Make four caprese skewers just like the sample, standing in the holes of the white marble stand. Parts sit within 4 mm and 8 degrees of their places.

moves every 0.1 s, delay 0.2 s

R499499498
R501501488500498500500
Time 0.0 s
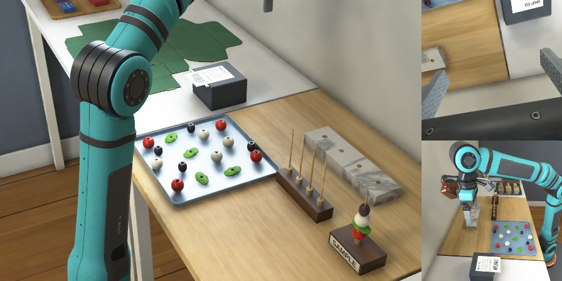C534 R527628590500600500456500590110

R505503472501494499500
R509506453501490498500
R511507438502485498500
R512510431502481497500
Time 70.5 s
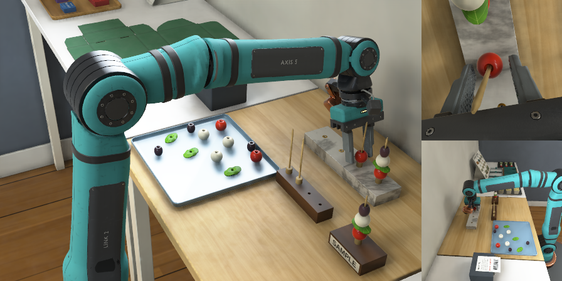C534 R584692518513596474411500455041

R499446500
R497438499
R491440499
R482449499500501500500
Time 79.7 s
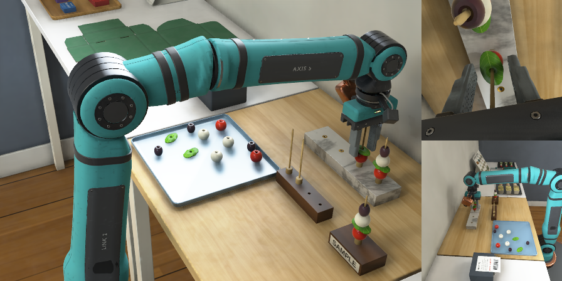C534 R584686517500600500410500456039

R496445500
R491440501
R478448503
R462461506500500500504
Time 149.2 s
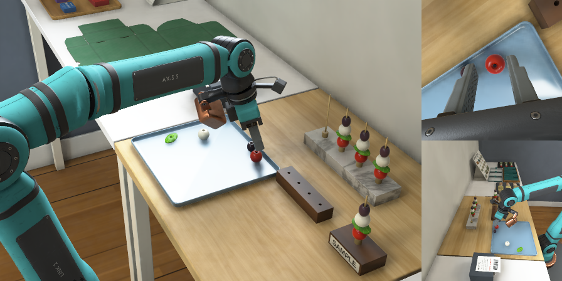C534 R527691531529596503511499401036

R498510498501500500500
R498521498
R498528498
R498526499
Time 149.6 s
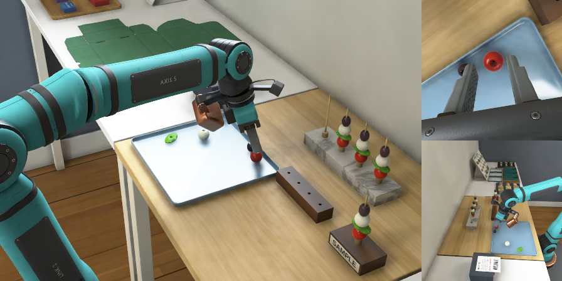C534 R527694531529596503511500401036

R499517499
R499508499
R499502500
R499500500
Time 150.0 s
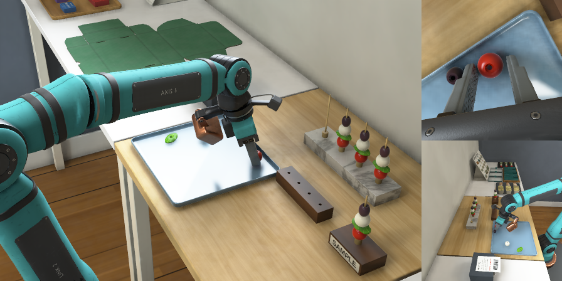C534 R526701531529596503511500401036

R499499500500500500497
R499499499500500500496
R499499499500500500497
hold
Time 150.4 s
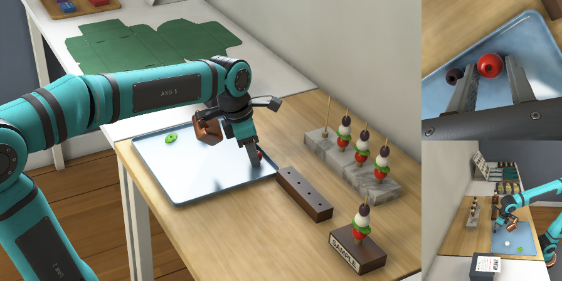C534 R526701531529596503511500401032

R499499500500500500497
hold
R500499500500500500497
hold
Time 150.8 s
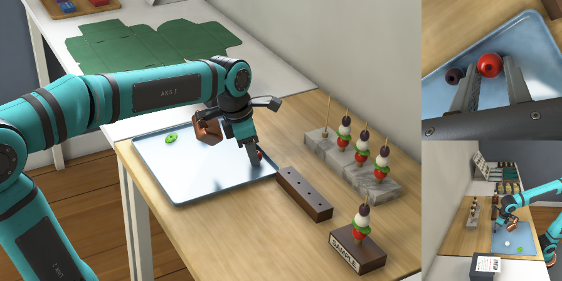C534 R526701531529596503511500401028

hold
hold
R500485500
R503471501
R513456506500503500500
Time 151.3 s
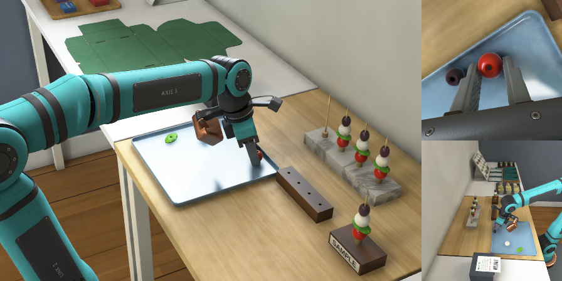C534 R526701531529596503511500401027

R524452512500508500500
R533455518500519500500
R537460520500529500500
R536465519500536500500
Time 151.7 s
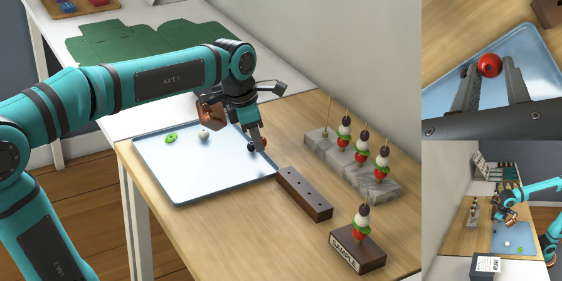C534 R531688533529596502506500400027

R535469517500539500500
R533473516500539499500
R532475516500540499500
R532476516499539499500
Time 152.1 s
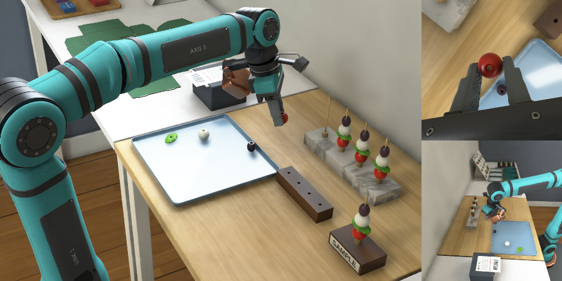C534 R543677539527596491467500405027

R533476516499539500500
R536475518500538500500
R538476519500536500500
R536479518500528500500
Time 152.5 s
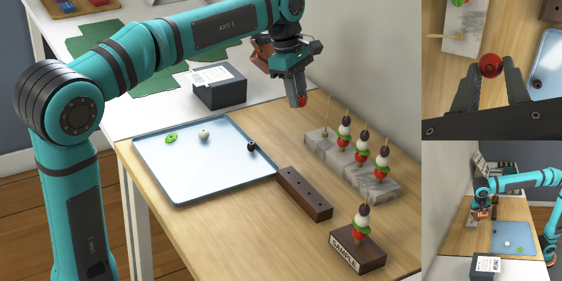C534 R554669545520596479429500429027

R529485514500518500500
R518491508
R508495503500503499500
hold
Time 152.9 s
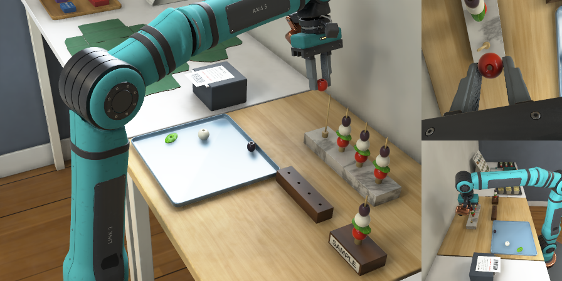C534 R566663550513596474411500454027

hold
hold
hold
hold
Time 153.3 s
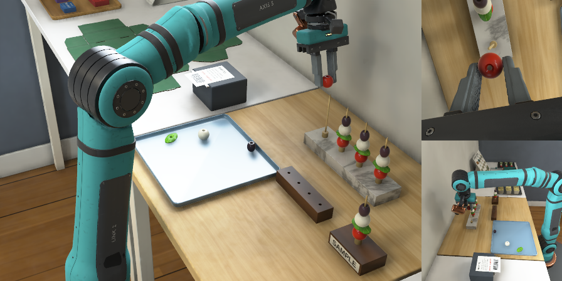C534 R567662551513596474411500455027

R503501492
R507504486
R507508485
R504512491
R500518496
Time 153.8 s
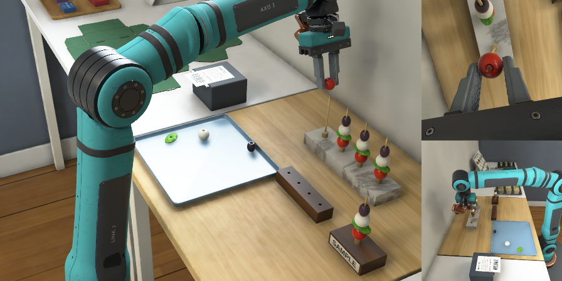C534 R569663548513596474411500455027

R499524499
R499532499
R499539499
R499544499
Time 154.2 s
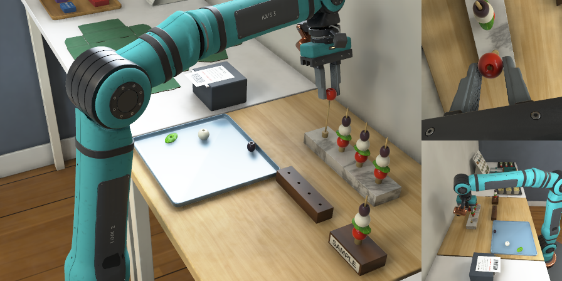C534 R569671547513596474411500455027

R499545499
R499540499
R500533499
R500520499
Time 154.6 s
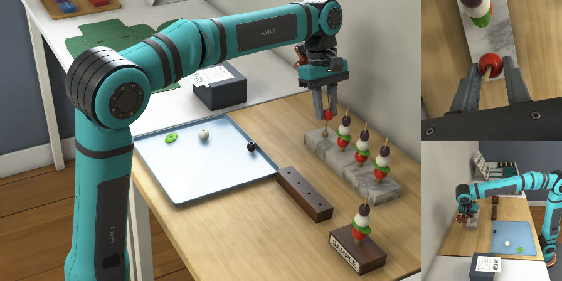C534 R569686547513596474410500455027

hold
hold
R499499499
hold
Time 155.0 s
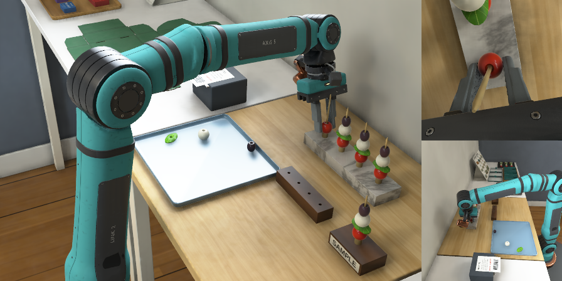C534 R569691547513596474411500455027

hold
R499499499500500500514
hold
hold
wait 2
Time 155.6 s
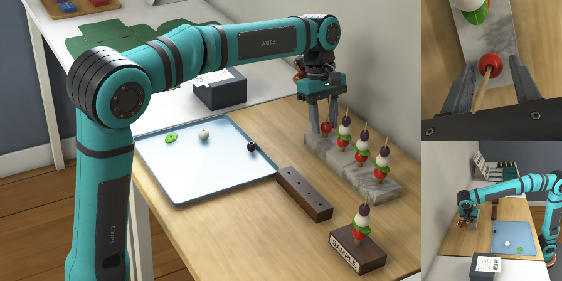C534 R569691547513596474411500455041

hold
R500483499
R500466499
R499447499
R498439499
R492441499
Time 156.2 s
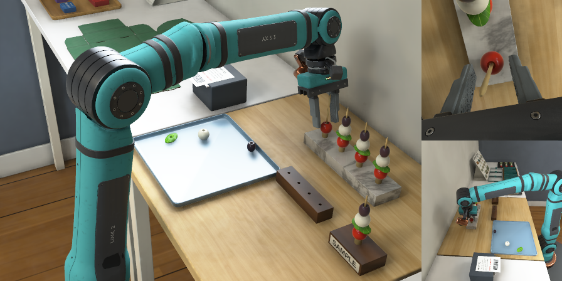C534 R569683547513596474411500455041

R483449500
R467466501
R451482501500502501500
R440498502501506501500
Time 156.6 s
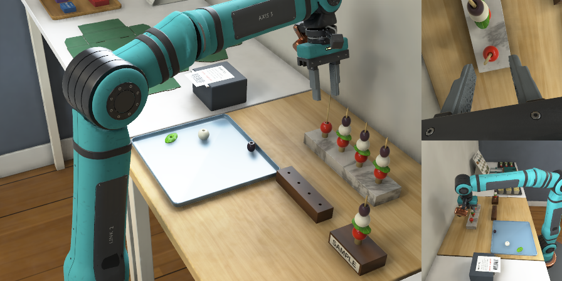C534 R565666547513596474411501455041

R435509502503511502500
R434517502505516502500
R434521502507520503500
R434523501508523503500
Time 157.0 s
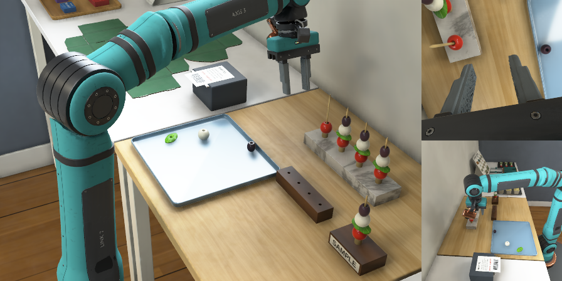C534 R545667549510596475407500464041

R434524502508525503500
R435525502509526502500
R435525502509527501500
R435525502510527500500
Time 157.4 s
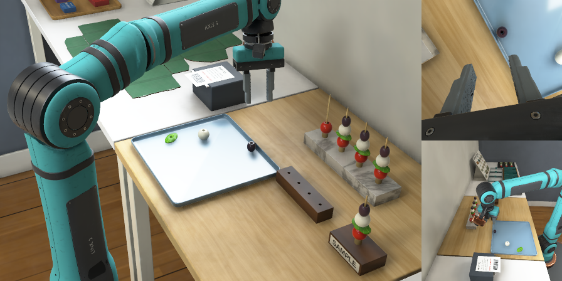C534 R523675550502598482400500490041

R434525502510526500500
R434524502509525500500
R434523502508523500500
R436520502507520499500
